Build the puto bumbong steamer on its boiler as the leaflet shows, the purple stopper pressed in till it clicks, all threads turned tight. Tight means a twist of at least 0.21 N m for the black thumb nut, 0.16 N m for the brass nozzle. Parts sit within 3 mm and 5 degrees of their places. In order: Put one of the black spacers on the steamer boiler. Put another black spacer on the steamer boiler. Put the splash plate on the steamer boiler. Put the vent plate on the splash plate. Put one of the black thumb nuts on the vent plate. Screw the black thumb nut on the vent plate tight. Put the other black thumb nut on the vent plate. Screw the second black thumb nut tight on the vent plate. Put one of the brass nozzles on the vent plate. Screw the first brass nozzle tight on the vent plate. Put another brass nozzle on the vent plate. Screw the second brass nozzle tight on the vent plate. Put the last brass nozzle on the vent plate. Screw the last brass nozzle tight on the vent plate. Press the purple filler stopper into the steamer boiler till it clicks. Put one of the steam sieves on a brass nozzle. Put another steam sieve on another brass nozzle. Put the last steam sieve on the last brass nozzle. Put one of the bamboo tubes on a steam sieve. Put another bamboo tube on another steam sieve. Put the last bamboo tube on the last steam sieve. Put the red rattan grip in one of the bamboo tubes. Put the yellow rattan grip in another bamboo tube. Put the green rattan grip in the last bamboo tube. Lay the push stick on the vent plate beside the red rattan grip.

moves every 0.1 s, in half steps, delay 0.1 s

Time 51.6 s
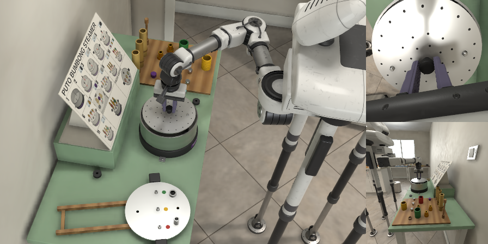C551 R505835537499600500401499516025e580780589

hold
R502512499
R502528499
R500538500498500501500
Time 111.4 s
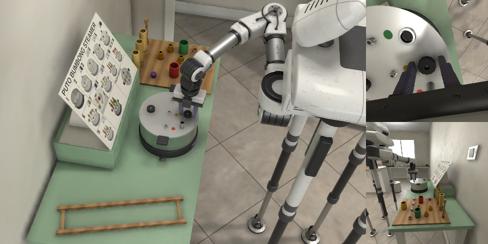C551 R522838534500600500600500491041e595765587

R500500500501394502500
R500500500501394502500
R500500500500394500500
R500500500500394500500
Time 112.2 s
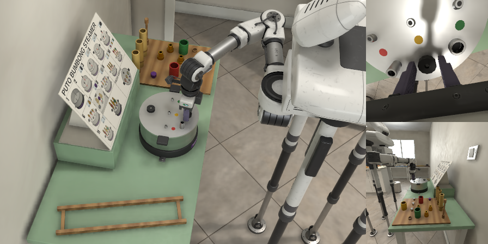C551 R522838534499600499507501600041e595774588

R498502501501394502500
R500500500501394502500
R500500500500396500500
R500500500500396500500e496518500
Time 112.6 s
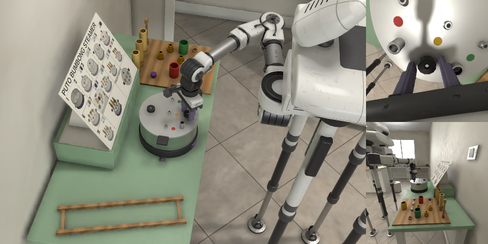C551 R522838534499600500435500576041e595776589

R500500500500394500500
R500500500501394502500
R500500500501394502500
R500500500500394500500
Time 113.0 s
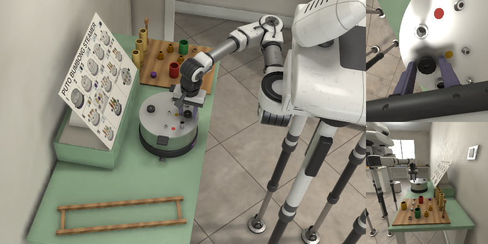C551 R522838534499600500400499507041e595779589

R500500500502394499500
R499500498502394499500e495516503
R500500500500394500500
R498502501500394500500
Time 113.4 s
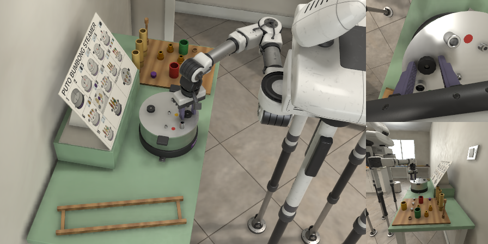C551 R522838534500600500425499434041e594782589

R500502500501394502500
R500500500501402502460
R500500500500440500500
R500500500500478500500
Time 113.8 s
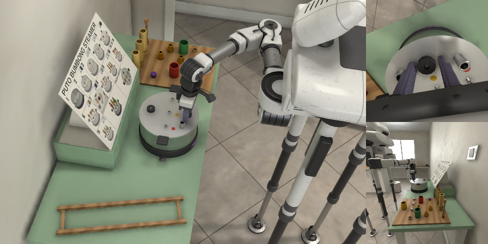C551 R522838534499600499481499402041e594784589

hold
hold
hold
hold
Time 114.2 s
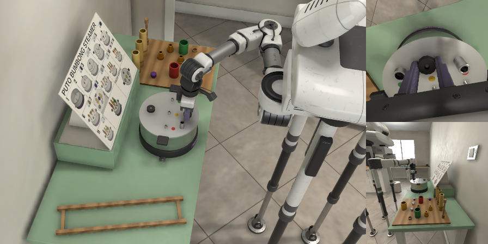C551 R522838534499600500482499402029e594784589

hold
R500500500500544500500
R500500500499588498500
R500500500499604498500
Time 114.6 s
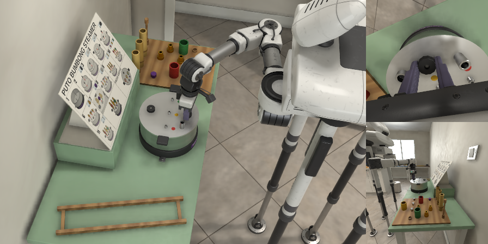C551 R522838534499600500452499412029e594783589

R499500498499606498500e496496500
R499500498499606498500
R499500498500606500500
R499500498500606500500
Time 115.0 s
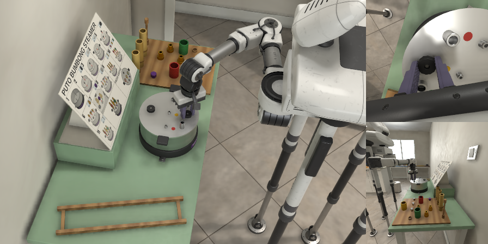C551 R522838534499600500404499472029e594781589

R499500498497606499500
R499500498497606499500
R499500498497606499500
R499500498497606499500e499490498
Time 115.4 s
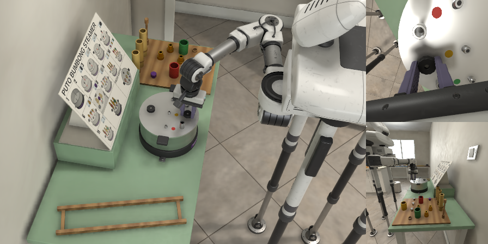C551 R522838534499600500412499548029e594777589

R499498498497606499500
R499498498497606499500
R499498498498606501500e502494499
R499498498498606501500
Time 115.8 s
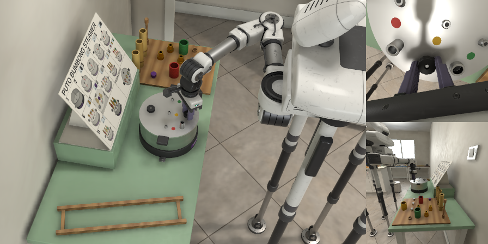C551 R522838534499600501473499596029e594775589

R499498498498608501500
R499498498498608501500
R499498498498606501500
R499498498498606501500
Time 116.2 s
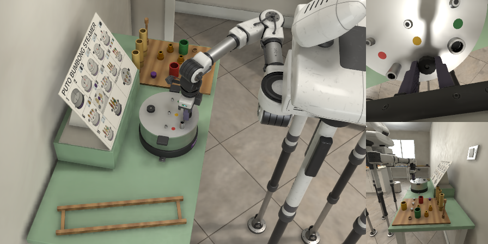C551 R522838534500600501550499587029e594771588

R500498500498606501500e506490499
R500498500498606501500
R500498500498606501500
R500498500499606503500
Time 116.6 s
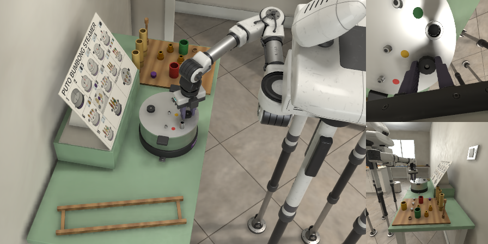C551 R522838534500600500597500526029e594768587

R500498500499606503500
R500498500498606501500e502486495
R500498500500600500511
R500498500500562500500
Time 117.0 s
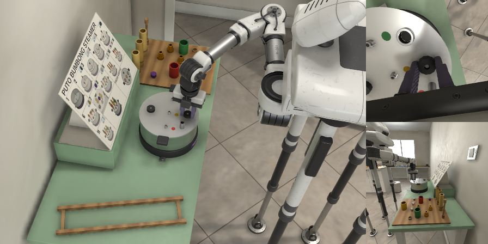C551 R522838534500600500587500451029e594764587

R500498500500522500500
hold
R500500500500492500500
R500500500500456500500
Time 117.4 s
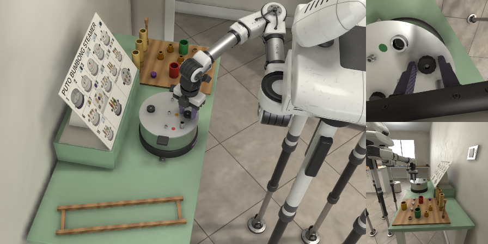C551 R522838534500600500583500444040e594763586

R500500500501416502500
R500500500501398502500e503526505
R500500500500394500500
R500500500500394500500
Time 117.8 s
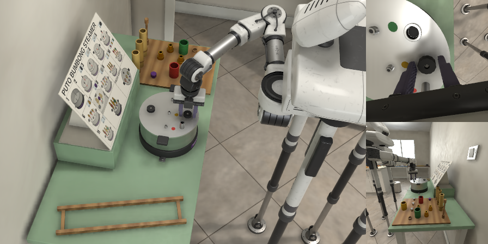C551 R522838534499600500599501510040e595768587

R500500500501394502500
R500500500501394502500
R500500500500394500500
R500500500500394500500
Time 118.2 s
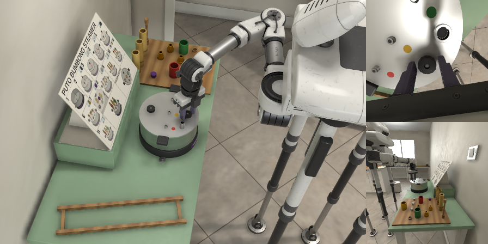C551 R522838534499600500563501578040e595771588

R500500500500394500500e496520502
R500500500501394502500
R500500500501392502500
R500500500501392502500
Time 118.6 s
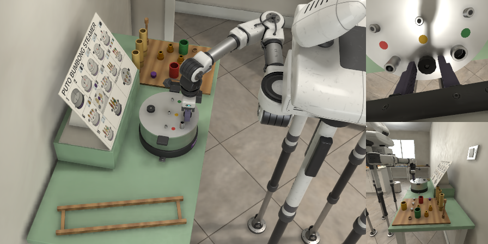C551 R522838534499600499488500599040e595775589

R500500500502394499500
R500500500502394499500
R500500500500394500500
R500500500500394500500e502520504
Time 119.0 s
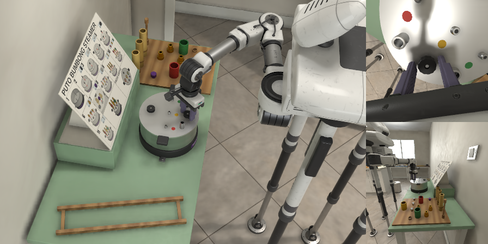C551 R522838534500600500421500561040e594777589

R500500500500394500500
R500502500500394500500
R500502500501394502500
R500500500501394502500
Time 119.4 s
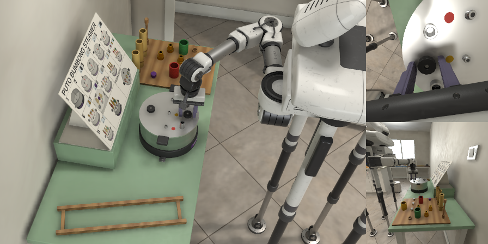C551 R522838534499600500401499487040e594780589

R500498500500394500500
R500500500500394500500
R500500500500394500500e501516502
R500500500503394501500
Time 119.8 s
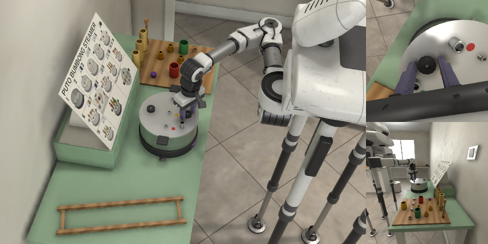C551 R522838534499600499440499420040e595783589

R498500501503394501500
R500500500500394500500
R500500500500402500500
R500500500500438500500
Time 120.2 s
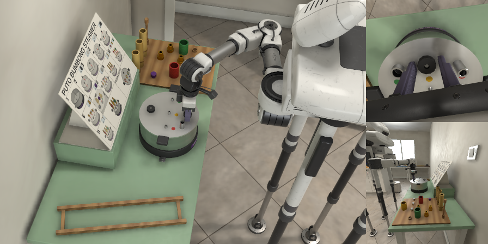C551 R522838534499600500512500401040e594784589

R500500500500476500500
hold
R500500500500500500460
hold
R500502500
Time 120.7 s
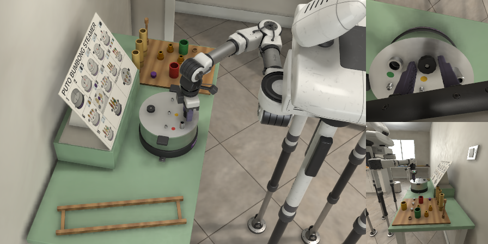C551 R522838534499600499523500403040e594785589

hold
hold
hold
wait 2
R500500500500546500500e500500500
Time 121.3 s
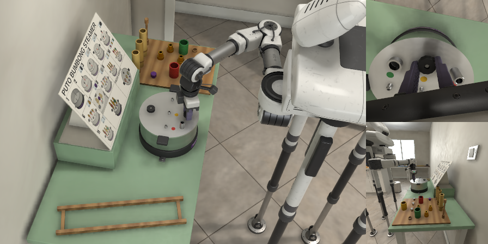C551 R522838534499600499523500403029e594785589

R500500500500590500500
R500500500500604500500
R500500500499606498500
R500500500499606498500e501496502
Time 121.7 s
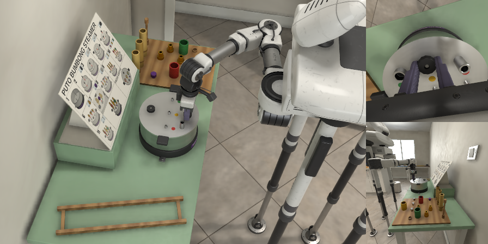C551 R522838534499600500462499407029e594783589

R500500500499606498500
R499500498499606498500
R499500498497606499500
R499500498497606499500
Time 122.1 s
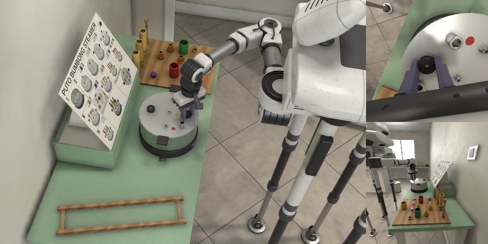C551 R522838534499600500408499462029e594781589

R499500498497608499500
R499500498497608499500
R499500498497606499500
R499500498497606499500
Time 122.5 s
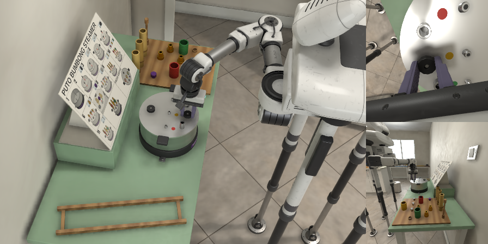C551 R522838534499600501408499539029e594778589

R499500498498606501500
R499500498496606502500e503496496
R499500498496606502500
R499500498496608502500
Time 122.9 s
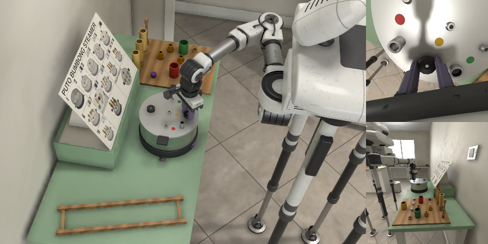C551 R522839534500600501463499593029e594776589

R499500498498608501500
R497500499498606501500
R497500499498606501500e502492499
R497500499498606501500
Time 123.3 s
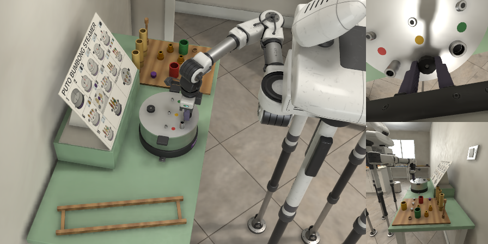C551 R522839534500600501541499591029e594772588

R498500501498606501500
R500500500498606501500
R500500500498608501500e505488497
R500498500498608501500
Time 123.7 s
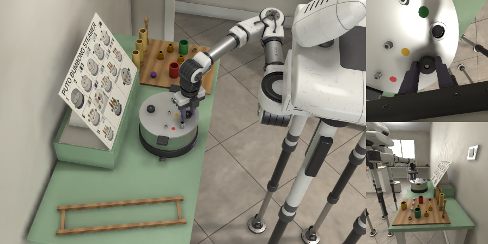C551 R522839534500600500594500535029e594769588

R500498500499606503500
R500498500499606503500e505486496
R500498500498600501511
R500498500500562500500
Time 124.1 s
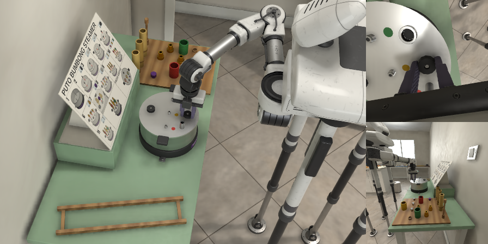C551 R522839534500600500591500458029e594765587

R500498500501522502500
hold
hold
hold
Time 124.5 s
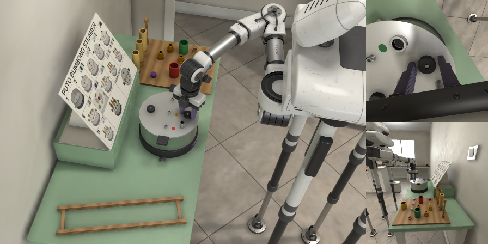C551 R522838534499600500582501442040e594765587

R500502500500492500500
R500502500500456500500
R500500500500416500500
R500500500500398500500e500522504
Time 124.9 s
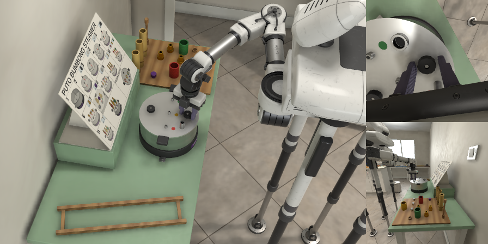C551 R522839534499600500592501462040e595766587

R500500500500394500500
R500500500500394500500
R500500500501394502500
R500500500501392502500
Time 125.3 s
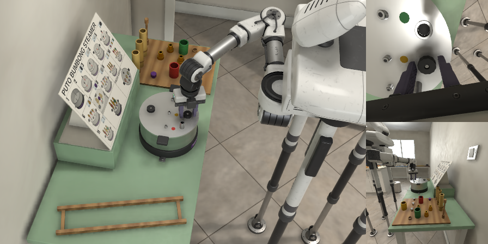C551 R522839534500600499592501538040e595770588

R500500500500392500500e499518503
R500500500500394500500
R500500500501394502500
R500500500501394502500
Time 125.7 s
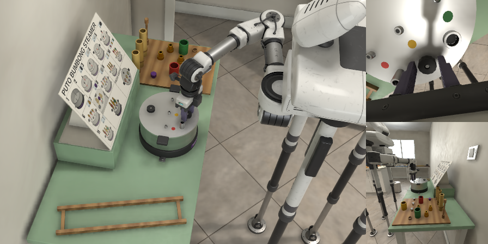C551 R522839534499600499537501593040e595774588

R500500500500394500500e499516503
R498500501500394500500
R500500500501394502500
R500500500501392502500
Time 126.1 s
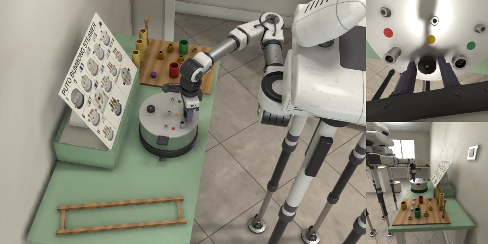C551 R522839534499600499460500592040e595777589

R500500500500392500500e496516500
R500500500502394499500
R500500500501394502500
R500500500501394502500
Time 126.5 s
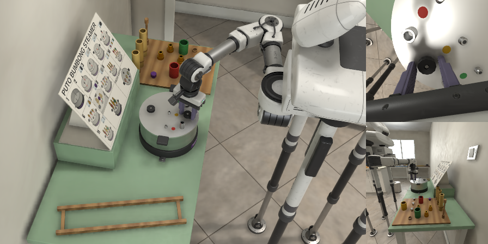C551 R522838534499600500406499535040e595779589

R500500500500394500500
R499500498500394500500e496514500
R500500500500394500500
R500500500503392501500
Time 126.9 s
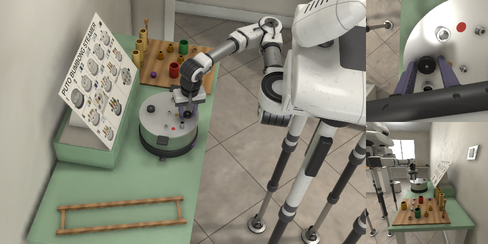C551 R522839534499600499409499458040e594782589

R500500500503400501500
R500500500500438500500
R500500500500478500500
hold
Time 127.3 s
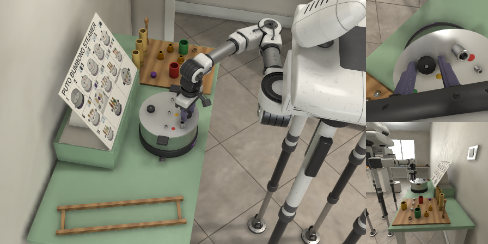C551 R522838534499600500447499415040e594783589

R500500500500500500460
hold
R500502500
hold
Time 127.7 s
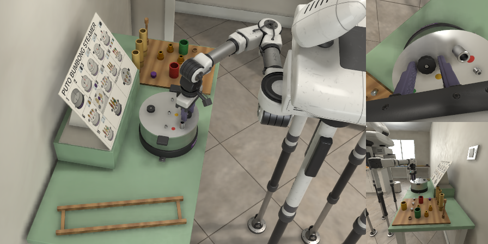C551 R522839534499600500447499415030e594783589

hold
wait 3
R499502498500546500500
R499502498499594498500e498496501
R499502498499612498500
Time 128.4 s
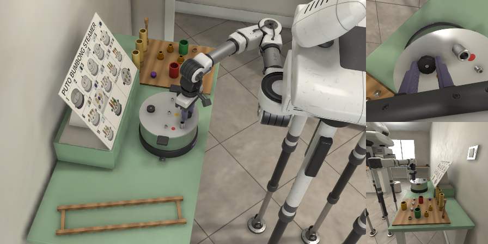C551 R522839534499600500429499429029e594782589

R499502498497612499500
R499502498498612501500e499494498
R499502498498614501500
R499502498498614501500
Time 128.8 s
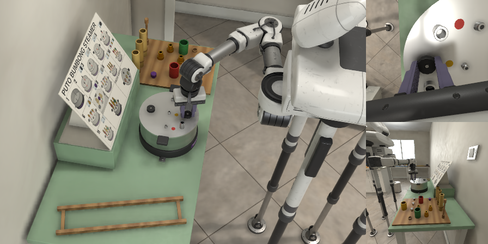C551 R522839534499600500400499504029e594780589

R499500498498612501500
R499500498498612501500
R499500498498612501500
R499500498498612501500e502494499
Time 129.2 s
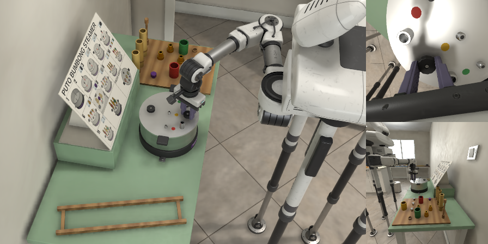C551 R522839534500600500436499577029e594777589

R499500498498612501500
R499500498498612501500
R499500498498612501500
R499500498498614501500
